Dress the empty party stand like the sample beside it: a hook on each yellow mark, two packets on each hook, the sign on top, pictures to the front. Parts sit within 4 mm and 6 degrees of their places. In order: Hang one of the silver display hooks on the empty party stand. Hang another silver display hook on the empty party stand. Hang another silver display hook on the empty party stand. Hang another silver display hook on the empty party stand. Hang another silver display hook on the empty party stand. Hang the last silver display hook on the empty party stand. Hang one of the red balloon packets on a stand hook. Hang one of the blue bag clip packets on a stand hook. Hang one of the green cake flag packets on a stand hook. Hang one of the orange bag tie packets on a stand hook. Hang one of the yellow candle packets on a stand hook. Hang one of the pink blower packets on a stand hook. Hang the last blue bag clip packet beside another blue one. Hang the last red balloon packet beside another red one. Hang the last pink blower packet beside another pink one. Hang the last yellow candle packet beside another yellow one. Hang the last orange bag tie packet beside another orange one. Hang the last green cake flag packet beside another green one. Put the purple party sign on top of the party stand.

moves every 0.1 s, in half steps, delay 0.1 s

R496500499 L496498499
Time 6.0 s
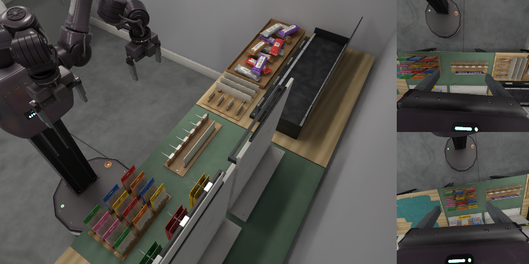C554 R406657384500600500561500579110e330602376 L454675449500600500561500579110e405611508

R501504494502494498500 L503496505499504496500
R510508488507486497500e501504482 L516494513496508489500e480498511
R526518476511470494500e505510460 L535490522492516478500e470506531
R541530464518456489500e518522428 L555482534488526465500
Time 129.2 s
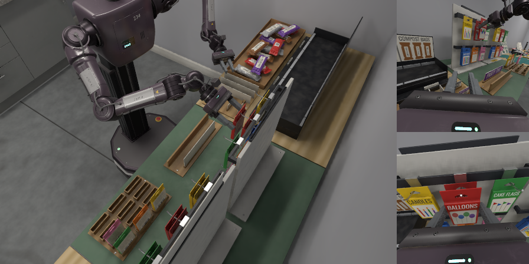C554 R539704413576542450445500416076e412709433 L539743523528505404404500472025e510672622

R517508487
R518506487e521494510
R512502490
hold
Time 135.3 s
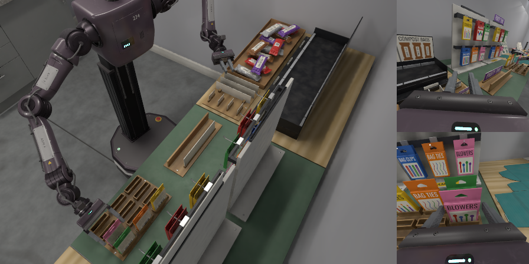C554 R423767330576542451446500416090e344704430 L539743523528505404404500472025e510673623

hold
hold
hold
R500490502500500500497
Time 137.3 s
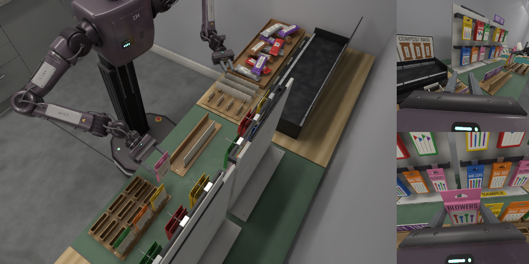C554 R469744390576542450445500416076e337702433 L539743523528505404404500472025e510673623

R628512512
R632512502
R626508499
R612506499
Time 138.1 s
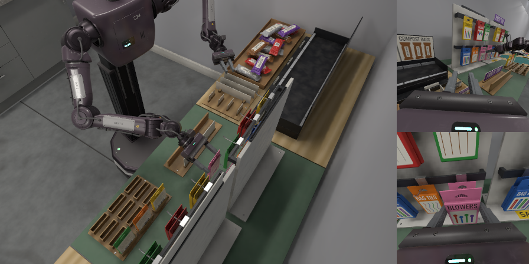C554 R517748392576543451446500416076e385724435 L540743523528505404404500472025e510672623

R499500496
hold
hold
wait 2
R494500499
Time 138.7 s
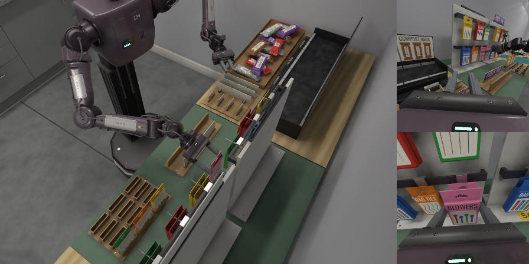C554 R518748392576542451445500416076e387724435 L539743523528505404404500472025e510672623

R494500497
hold
hold
hold
R505502495
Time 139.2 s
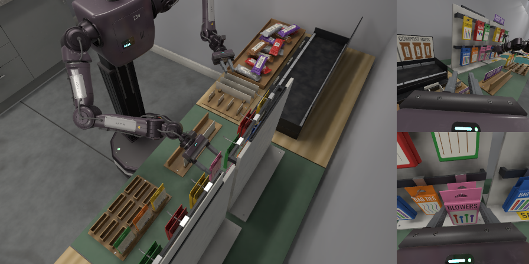C554 R518749391576542451445500416076e387724435 L539743523528505404404500472025e510672623

R512508488
R517512487
R517512487
R514514488
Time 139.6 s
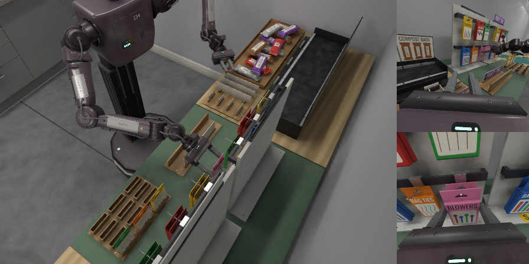C554 R521750389576542451446500416076e390724435 L539743523528505404404500472025e510672623

R516514489
R519510485
R519506485
R510502491
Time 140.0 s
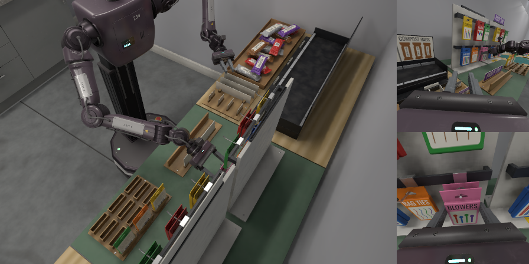C554 R525754386576542451446500416076e396723436 L539743523528505404404500472025e510672623

R500498498
hold
hold
hold
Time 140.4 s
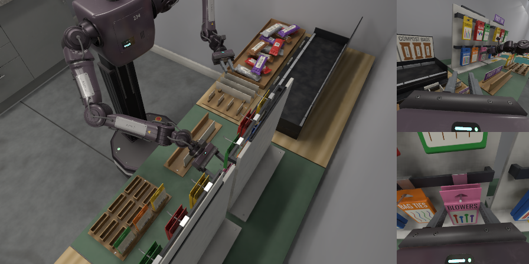C554 R527754385576542451445500416076e398722436 L539743523528505404404500472025e510672623

hold
R498498502500500500514
hold
hold
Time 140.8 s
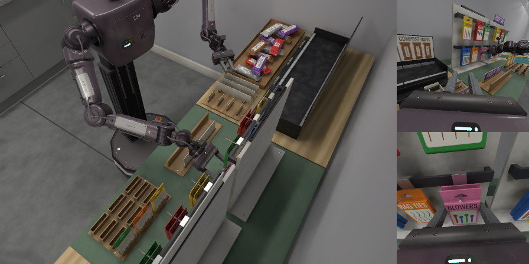C554 R527754385576542451445500416076e398722436 L539743523528505404404500472025e510672623

hold
hold
hold
R489494504e495508503
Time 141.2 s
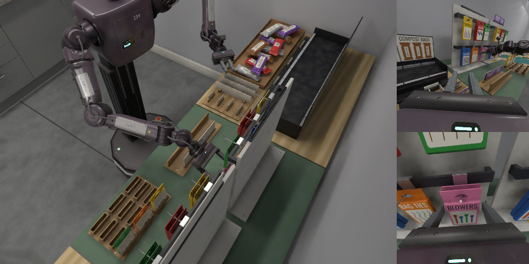C554 R527754385576542451446500416090e398722436 L539743523528505404404500472025e510672623

R475486514
R447478525
R413468534
R387472529
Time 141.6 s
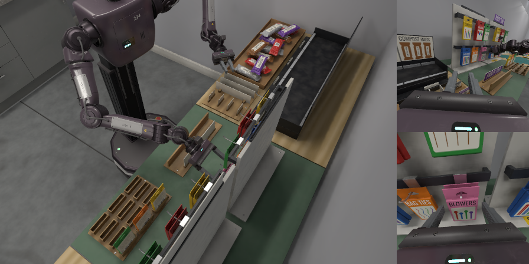C554 R524752387576542451446500416090e391724435 L540743523528505404404500472025e510672622

R375480517
R371490504
R369500496e378464503
R373508484
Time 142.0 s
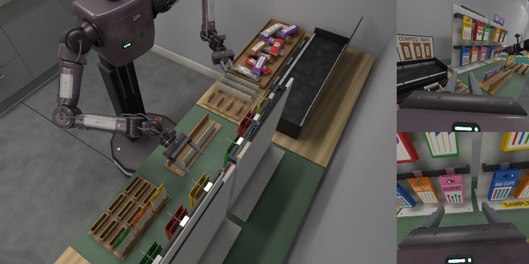C554 R495747392576542450445500416090e364722433 L539743523528505404404500472025e510672622

R375516472
R386530454
R402546434
R421552428
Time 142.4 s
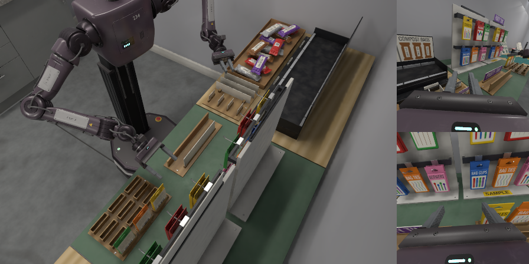C554 R468751386576542451446500416090e340708434 L539743523528505404404500472025e510673623

R440548433
R460538449
R479526468
R493514485
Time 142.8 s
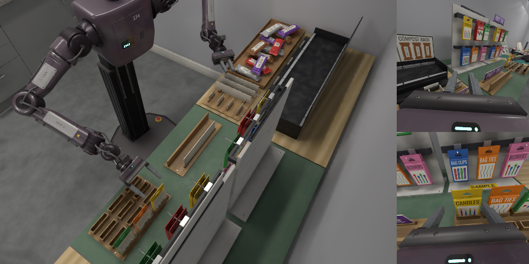C554 R455760373576542451446500416090e337704435 L539743523528506404404500472025e510673623

R497504495
hold
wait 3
R500498502
R502498502
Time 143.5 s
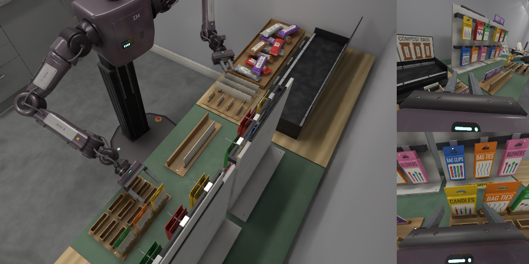C554 R454763370576542451445500416090e337705435 L539743523528505404404500472025e510673623

hold
hold
hold
R510506491
R523512484
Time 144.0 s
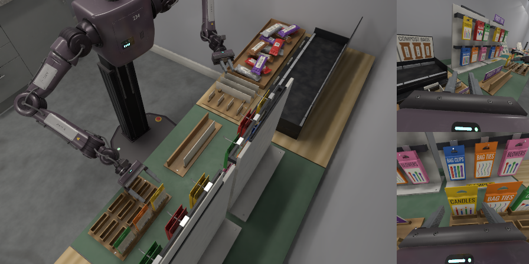C554 R454763370576542451445500416090e337705435 L539743523528505404404500472025e510673623

R527514484
R522512488
R514508492
R507504497500500500484
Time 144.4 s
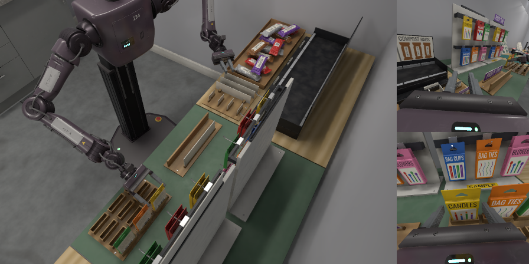C554 R459766367576542451446500416090e343711434 L539743523528506404404500472025e510673623

hold
hold
hold
hold
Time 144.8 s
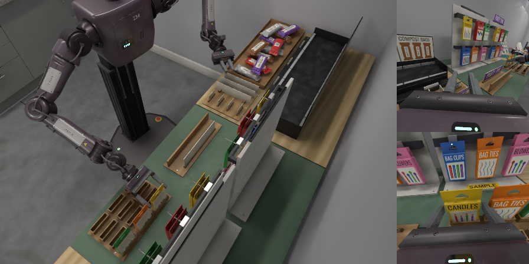C554 R461767366576542451446500416090e345712434 L539743523528505404404500472025e510673623

hold
R498498500
R498490500
R498480502500500500497
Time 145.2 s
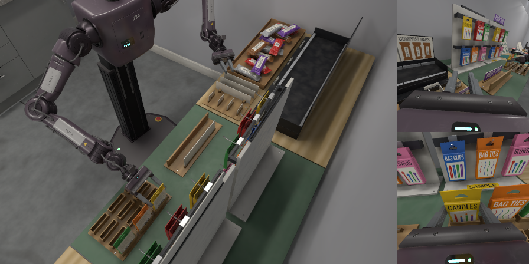C554 R461767366576542451446500416076e345712434 L539743523528506404404500472025e510673623

R500464502
R503452505
R524444524
R550442549
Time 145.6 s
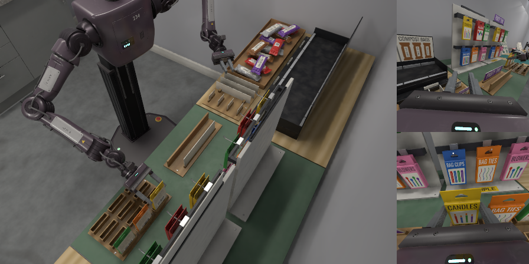C554 R461762366576542451445500416076e343709433 L539743523528505404404500472025e510673623

R572440567
R584438577
R590436580
R590438580
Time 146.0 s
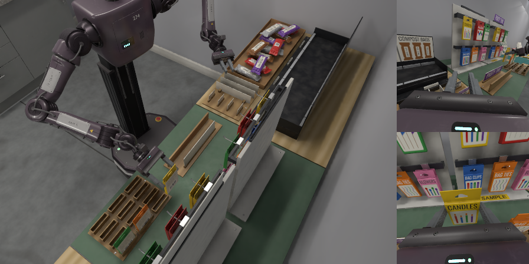C554 R476747379576543451445500416076e348712432 L539743523528505404404500472025e510673623

R590440580
R590442580
R592442581e600534507
R594442579
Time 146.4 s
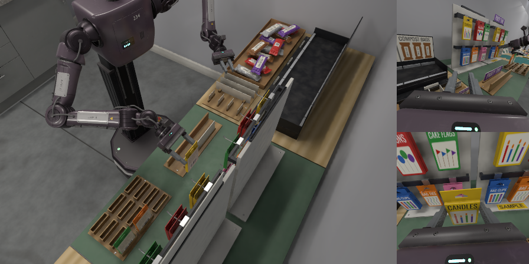C554 R497734397576543451445500416076e366719431 L539743523528505404404500472025e510673623

R592440577
R590440576
R588438578
R586438578e612480523
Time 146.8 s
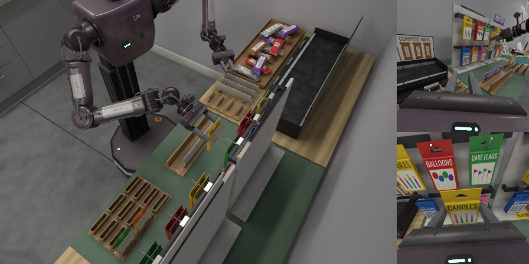C554 R519721415576543451445500416076e390722433 L540743523528505404404500472025e510672623

R586438578e611472529
R586440580e608462533
R575446570e594458532
R564456556e575460533
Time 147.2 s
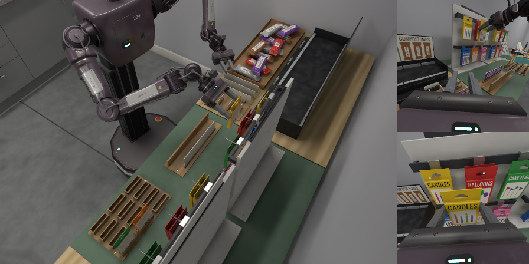C554 R539708432576543451445500416076e415715439 L539743523528505404404500472025e510672623

R545470536500500498500e552470527
R525484521
R509492506
hold
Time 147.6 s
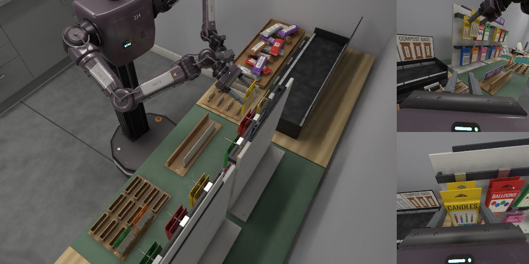C554 R550701441576542450445500416076e427709444 L540743523528505404404500472025e510672623

R496498499
hold
hold
hold
R494498499
